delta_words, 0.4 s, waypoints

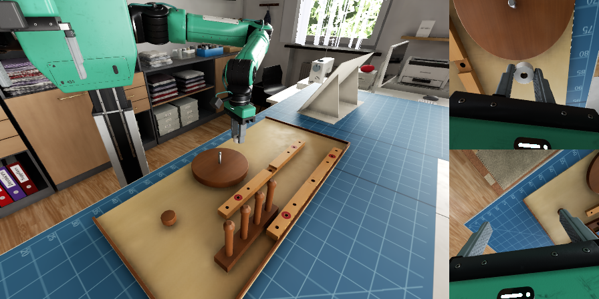R -339 97 403, 0 100 0, 91 0 41, 110. L 43 349 606, 0 100 0, -50 0 86, 31. Base. Camera 440, 0 55 84, 100 0 0

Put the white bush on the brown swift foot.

R down 1 near 1 tipaway 0 L left 60 up 16 near 71 tipaway 0 close 4 B500500500
